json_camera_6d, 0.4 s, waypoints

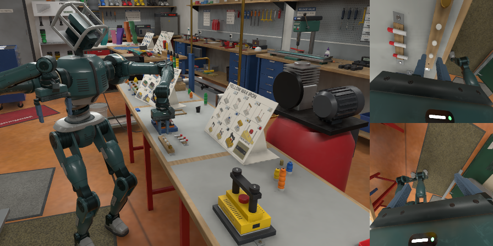R -525 -30 1187, 1 93 36, -65 28 -71, 110. L -107 44 1462, 0 93 37, -94 13 -32, 26. Base. Camera 622, -1 -93 -36
{"right": {"position": [-0.525, -0.030, 1.187], "rotation": [0.764, 0.223, -0.606, -0.646, 0.280, -0.711], "gripper": 0.110}, "left": {"position": [-0.107, 0.044, 1.462], "rotation": [0.340, 0.347, -0.874, -0.941, 0.126, -0.316], "gripper": 0.026}, "base": [0.000, 0.000, 0.000]}

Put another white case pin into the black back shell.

{"right": {"position": [-0.525, -0.030, 1.187], "rotation": [0.763, 0.223, -0.606, -0.646, 0.281, -0.710], "gripper": 0.110}, "left": {"position": [-0.107, 0.048, 1.464], "rotation": [0.344, 0.343, -0.874, -0.939, 0.131, -0.318], "gripper": 0.026}, "base": [0.001, 0.000, 0.000]}
